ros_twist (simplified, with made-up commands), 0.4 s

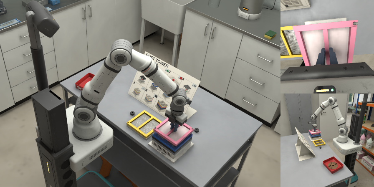R 364 -356 986, 0 0 -100, 1 -100 0, 11. Base. Camera -716 -1026 2283, 58 50 -65, 68 -73 6

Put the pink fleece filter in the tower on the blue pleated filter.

twist: {linear: {x: -0.001, y: 0.000, z: -0.062}, angular: {x: 0.00, y: 0.00, z: 0.00}}
gripper: {position: 0.026}
cmd_vel: {linear: {x: 0.000, y: 0.000}, angular: {z: 0.000}}
